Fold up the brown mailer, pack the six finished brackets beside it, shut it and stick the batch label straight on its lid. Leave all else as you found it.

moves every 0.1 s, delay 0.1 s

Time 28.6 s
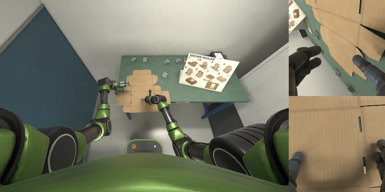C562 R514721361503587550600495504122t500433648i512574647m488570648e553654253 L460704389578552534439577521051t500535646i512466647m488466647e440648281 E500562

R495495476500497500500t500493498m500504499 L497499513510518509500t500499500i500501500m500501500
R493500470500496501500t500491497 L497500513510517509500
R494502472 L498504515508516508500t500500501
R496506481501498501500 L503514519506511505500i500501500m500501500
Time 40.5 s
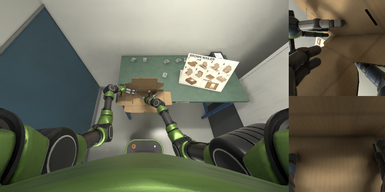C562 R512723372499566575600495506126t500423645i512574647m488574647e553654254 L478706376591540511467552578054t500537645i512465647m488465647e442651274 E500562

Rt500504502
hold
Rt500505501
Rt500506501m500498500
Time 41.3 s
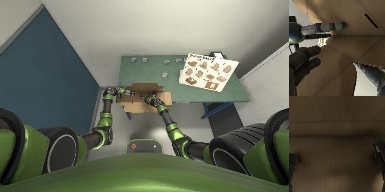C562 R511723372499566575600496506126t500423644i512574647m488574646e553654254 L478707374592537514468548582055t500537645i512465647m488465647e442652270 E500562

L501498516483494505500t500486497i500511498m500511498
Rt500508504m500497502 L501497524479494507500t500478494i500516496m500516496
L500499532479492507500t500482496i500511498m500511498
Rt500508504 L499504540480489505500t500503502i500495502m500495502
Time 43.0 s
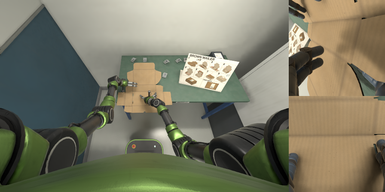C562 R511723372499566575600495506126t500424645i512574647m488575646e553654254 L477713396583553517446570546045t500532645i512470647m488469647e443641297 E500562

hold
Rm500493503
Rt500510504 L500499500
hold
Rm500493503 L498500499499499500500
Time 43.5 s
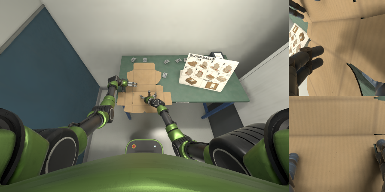C562 R511723372499566575600494506126t500424645i512574647m488575646e553654254 L477713396583553517446570546045t500532645i512470647m488469647e443641298 E500562

Rt500511504 L487500497498495499500
L475500494496491497500
Rm500492503 L467499491494488495500
L467497488493487495500
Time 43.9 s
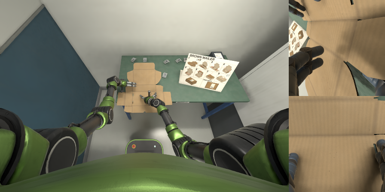C562 R511723372499566575600494506126t500424645i512574647m488575647e553654254 L473713395583552520445572542045t500532645i512470647m488469647e442642296 E500562

L472493486493487496500
Rt500511504 L480490484494489497500
L492486483496493498500
L502483482
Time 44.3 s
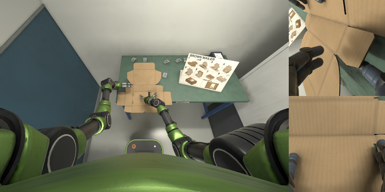C562 R511723372499566575600494506126t500424645i512574647m488575647e553654254 L464711391582550528443577528045t500532645i512470647m488469647e439646289 E500562

L511482482499499500500
Rm500491503 L518484484
L523487489t500499500
Rt500512505 L527491493
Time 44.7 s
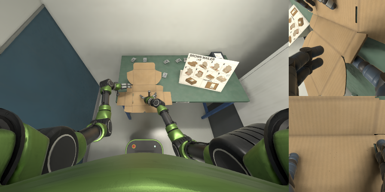C562 R511723372499566575600494506126t500424645i512574647m488575647e553654254 L465706385581550530443578524046t500533646i512470647m488469647e441649280 E500562

L528495500t500498500
L529501505
Rt500512504m500492502 L527506511
L525509512
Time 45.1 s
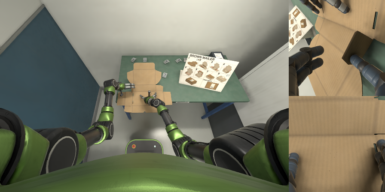C562 R511723372499566575600495506126t500425646i512574647m488573647e553654255 L476704385581550530443578524044t500531645i512470647m488469647e444650279 E500562

Rm500493502 L517507509
hold
hold
hold
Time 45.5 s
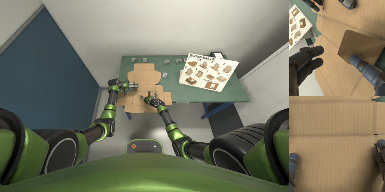C562 R511723372499566575600495506126t500425645i512574647m488574646e553654254 L481706387581550530443578524044t500531645i512470647m488469647e445649282 E500562

Lt500501500
hold
L492497497499498499500t500504500i500497500m500498500
L477491491497493499500t500504500
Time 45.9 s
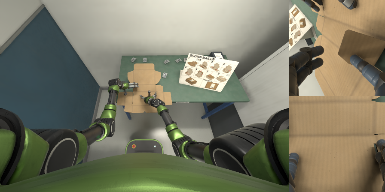C562 R511723372499566575600495506126t500425645i512574647m488574646e553654254 L481706387581550530443578524045t500531645i512470647m488469647e445649282 E500562

R502506499m500493503 L461491491496487498500t500507500i500495500m500495500
R502501499 L450496498495483497500t500506500m500496500
R502496499498501497500 L451494497494480497500i500495500m500495500
R502492499497501497500 L459480485493479498500
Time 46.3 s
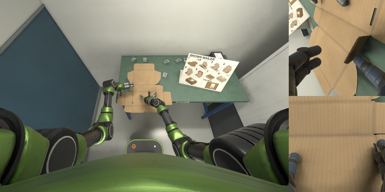C562 R512722372500567574600494506126t500429647i512574647m488571648e553654254 L465703386576550541442581509057t500539645i512465647m488465647e442651276 E500562

R503491499493501497500t500507502m500497501 L472469468492479498500t500502500i500496500m500496500
R504492498488500498500t500500499m500504499 L483467456493480498500i500497500
R506494497482500499500t500492497m500506498 L493479449494482498500t500502500i500497500m500497500
R507496497479501499500t500490497 L505496445495485498500t500502500
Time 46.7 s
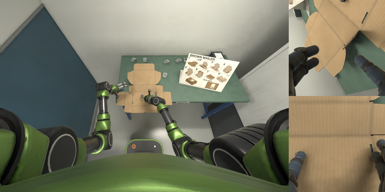C562 R513720371501575566600493506122t500433648i512574647m488571648e553654255 L457694374565553554444582488062t500540645i512461647m488461647e443654260 E500562

R507498498478501499500 L513511442496488498500t500503500i500497500m500497500
R507498499477501499500t500496499m500502499 L518518440497489498500t500502500
R507499499477501500500t500498499 L518519439497490498500t500502500i500497500m500497500
R507498499477501500500 L518519438497490498500
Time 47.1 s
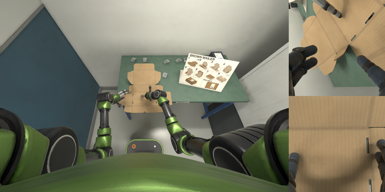C562 R514720370502588547600494507126t500425646i512574647m488574647e551653261 L461698356559554560448582478067t500543645i512459647m488459647e445655243 E500562

R506500498479501499500 L521521441498491498500
R505501498482500499500 L528525447t500501500
R504504498487500499500 L535528453
R502508499 L538530456
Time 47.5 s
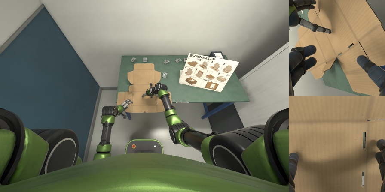C562 R516721369502597525600496507126t500425645i512574647m488574647e550651273 L468705338554554564452582471069t500544645i512457647m488457647e445651223 E500562

R500511499 L536537464
R500513499499500499500 L529546477
R500510499500500499500 L523544497
L519528517
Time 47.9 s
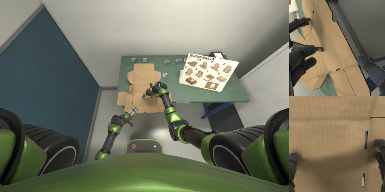C562 R517723370502598521600496508126t500424645i512574647m488574647e549650277 L480719327554554565452583471069t500544645i512457647m488457647e436649216 E500562

R500509499 L516506526
Rt500502501 L510487521499500500500
Rm500499500 L505476511
L502469505
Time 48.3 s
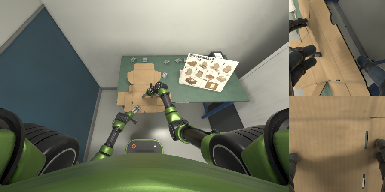C562 R516724370501598521600498508126t500424645i512574647m488575646e549650277 L484721334554554565452583471069t500544645i512457647m488457647e436651224 E500562

L501467507
Rt500502501 L500467512
Rm500498501 L500469518t500496500
Rt500503501 L500472523
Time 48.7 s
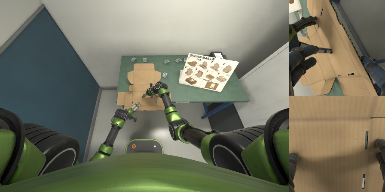C562 R517723370501598521600498507126t500424645i512574647m488575646e549649278 L485711336554555564452583470074t500549645i512457647m488457647e437651225 E500562

L500477528t500493500
Rt500503502m500497501 L500483532t500491500
L500489534t500490500
Rt500504502 L500496536t500489500
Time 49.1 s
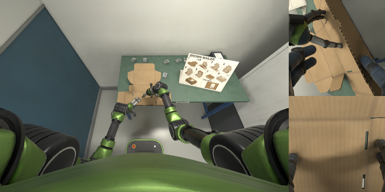C562 R517723370501598521600498507126t500424645i512574647m488575646e549649278 L485703346554555564452582470073t500548645i512457647m488457647e441653233 E500562

Rm500497502 L500503535t500490500
L500510534t500491500
L500515530
L500518524
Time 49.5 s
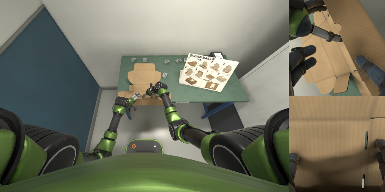C562 R516723371501598521600498507126t500424645i512574647m488575647e549649278 L485705356554555564452582470065t500540645i512457647m488457647e443655241 E500562

Rt500505502m500496501 L500515517t500499500
L500510510t500502501
Lt500506502
Lt500510502
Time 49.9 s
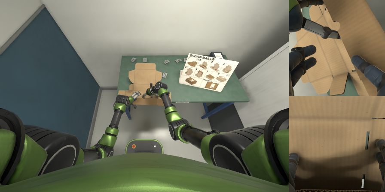C562 R517723371501598522600498506126t500424645i512574647m488574646e549649278 L485708361553555564451582470059t500533644i512457647m488457647e444655247 E500562

Lt500512502
Rt500505502 L502505505t500514502
Lt500516502
Lt500518501
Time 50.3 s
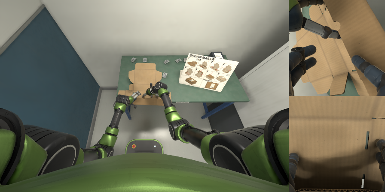C562 R516723371501598522600498506126t500424645i512574647m488574646e549649278 L485708361553555564451582469060t500534645i512457647m488457647e444655248 E500562

Lt500519501
Lt500521501
Rt500506502 Lt500521501
Rm500496502 Lt500523500
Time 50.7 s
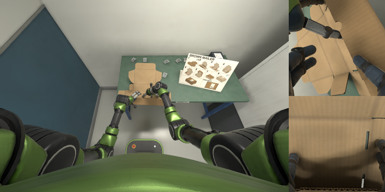C562 R516723371501598522600498506126t500424645i512574647m488574646e549649278 L485708362553555564451582470063t500537645i512457647m488457647e444655248 E500562

Lt500523499
Rt500506503 Lt500523499
L499506500t500523499
L498498493500503499500t500524498
Rt500507503 L496490483500505499500t500524498
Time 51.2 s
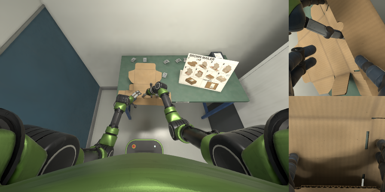C562 R516723371501598522600497506126t500424645i512574647m488574647e549649278 L485707362554555564452582470066t500540646i512457647m488457647e444655248 E500562

L494489468500505500500t500521498
L492492458
Rm500496501 L486503452t500502500
L482511455t500491501
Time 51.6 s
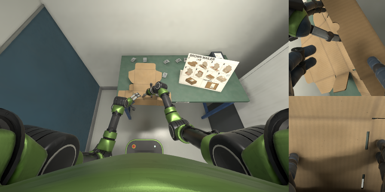C562 R516723370501598521600498506126t500424645i512574647m488574647e549649277 L484704353556555562450582472088t500563644i512457647m488457647e443654239 E500562

L485511469t500483501
Rt500507502 L492507484t500484501
Lt500489500
hold
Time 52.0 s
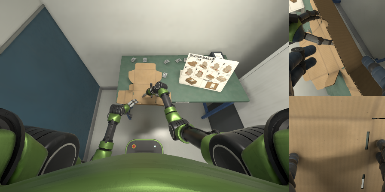C562 R516723371501598521600498506126t500424645i512574647m488574646e549649278 L479707341557555562450582473075t500549645i512457647m488457647e441652227 E500562

Rt500507503
Rm500495502
Rt500508503
hold
Rt500508503 L500500499
hold
Rm500494502
L500499499
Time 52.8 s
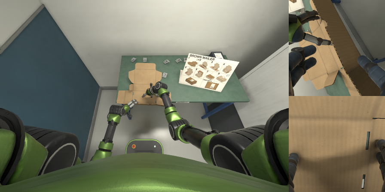C562 R516723371501598521600498506126t500425645i512574647m488575646e549649277 L478707341557555562450582473070t500545645i512457647m488457647e441652227 E500562

hold
Rt500508504
hold
Rm500494503 L491501502499500500500
L474503505498500501500
L460503509497500502500
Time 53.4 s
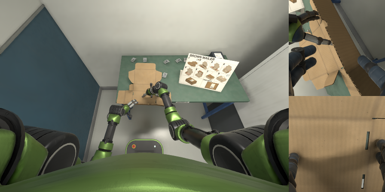C562 R516723371501598521600498507126t500425646i512574647m488574646e549649277 L477707341557555561450582472070t500545645i512457647m488457647e442652227 E500562

L455503512497500503500
L464500517
Rm500494502 L480496521
Rt500508502 L494492525
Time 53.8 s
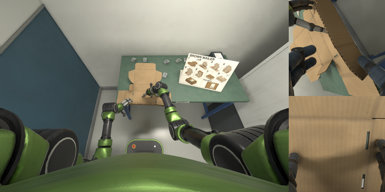C562 R516723371501598521600498507126t500425646i512574647m488574647e549649277 L463708346556558560448580470070t500545645i512457647m488457647e446653233 E500562

L503490526
L509490525
L515491523
Rm500493502 L521492517t500498501
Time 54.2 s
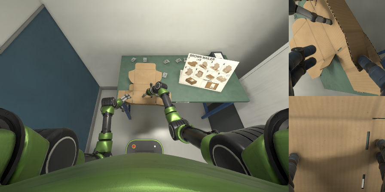C562 R516723370501598521600498507126t500425645i512574647m488575647e549649277 L464705353555558559448580470071t500545645i512457647m488457647e445654239 E500562

L526493511
L528495503
L528497496
Rt500508504 L523499492t500498500
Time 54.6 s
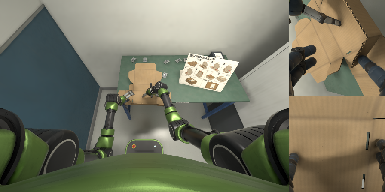C562 R516723370501598521600498507126t500425645i512574647m488574646e549649277 L472703358555558560448580470070t500545646i512457647m488457647e445655243 E500562

L512499492
L493500494
L470502495
Rt500509503 L454504491500499499500
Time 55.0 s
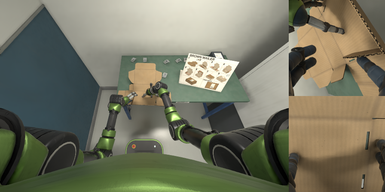C562 R516723370501598521600498507126t500424646i512574647m488574646e549649277 L476702355555558560448580470069t500543646i512457647m488457647e444655242 E500562

L446506482500496497500t500500499
L446506473501492495500t500501499
Rm500493503 L447506467501488493500t500501500
L459504471502488494500
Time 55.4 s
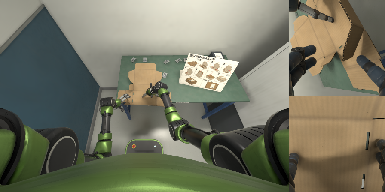C562 R516723370501598521600498507126t500425645i512574647m488574646e549649277 L457704349554556563453582468069t500543645i512457647m488457647e447654233 E500562

L476503481501492496500
hold
hold
L500500500
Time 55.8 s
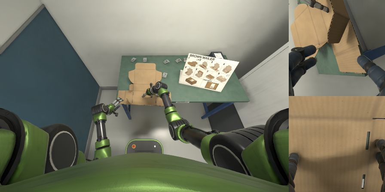C562 R516723371501598521600498507126t500425645i512574647m488574647e549649278 L449705344551553568460585465070t500544646i512457647m488457647e450653229 E500562

L500500500
L499503501
L497520505501498498500
L495538511502496497500
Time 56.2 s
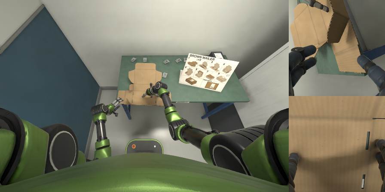C562 R516723371501598521600498507126t500425645i512574647m488574647e549649277 L448705344551553568460584465070t500544646i512457647m488457647e450653229 E500562

L495547516502495497500
L496543520
L498528526
L500513530
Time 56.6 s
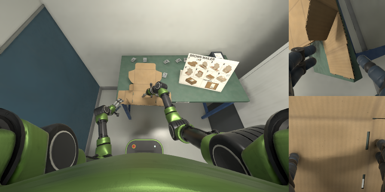C562 R516723371501598521600498507126t500425645i512574647m488574647e549649277 L447719349550550571464586465070t500544646i512457647m488457647e449654235 E500562

L501497524
L501487514
L501479505
L501476502
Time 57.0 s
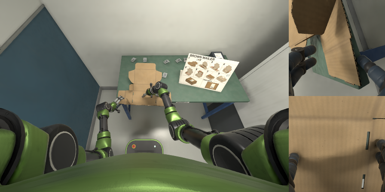C562 R516723370501598521600498507126t500425645i512574647m488574647e549649277 L447721357549550571464586464070t500544646i512457647m488457647e446655242 E500562

L503476505
L504476508500501499500
L507475511499504497500
L509475511497506493500
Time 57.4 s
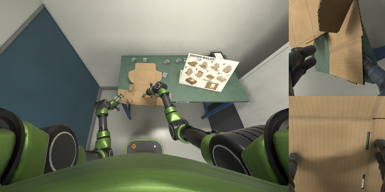C562 R516723371501598521600498507126t500425645i512574647m488574647e549649277 L448713359549550571464586464070t500545646i512457647m488457647e446655243 E500562

L513478512494509490500
Rm500493502 L516481512492512488500
L519484512491512489500t500498499
Rt500508504 L522486512492511490500
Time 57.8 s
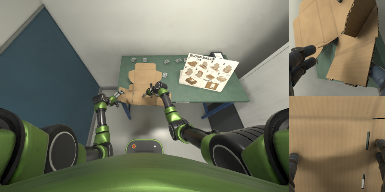C562 R516723371501598521600498507126t500425645i512574647m488574647e549649277 L452705362560549563470587462071t500545646i512457647m488457647e444655250 E500562

L526488510
L529491509t500498500
Rt500508503 L530494507499501499500t500498500
L529498505
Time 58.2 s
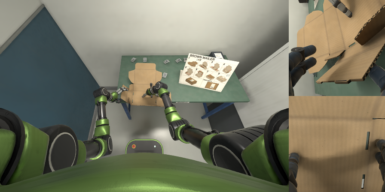C562 R517723370501598521600498507126t500425646i512574647m488574646e550649277 L460701365570547554473587459070t500545645i512457647m488457647e443654258 E500562

L530501504501502501500t500498501
L531503502502503504500
Rt500508502 L534504500504505509500
L535504497505507513500
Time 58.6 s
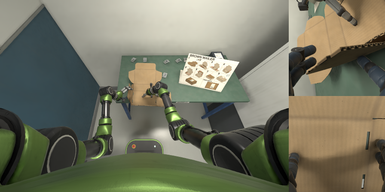C562 R517723370501598521600498507126t500425646i512574647m488574646e550649277 L470701367570548553471587460069t500543645i512457647m488457647e444654259 E500562

L533506496506509515500
L529506496506509515500
L520505496504507511500m500501500
Rt500507503
